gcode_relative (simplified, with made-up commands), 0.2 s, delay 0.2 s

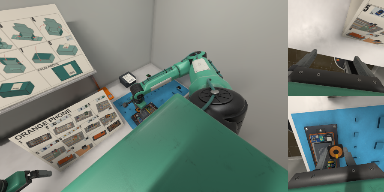R 394 -253 57, 1 0 -100, 100 6 1, 43. L 365 333 154, 0 0 -100, 2 -100 0, 110. Base. Head -42 53. Camera 109 -49 688, 44 -40 -80, -67 -75 0

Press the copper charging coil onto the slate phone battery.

T1 G91 G1 X-9.1 Y-3.7 Z-7.7 A0.1 B-0.1 C-1.3 S32.7
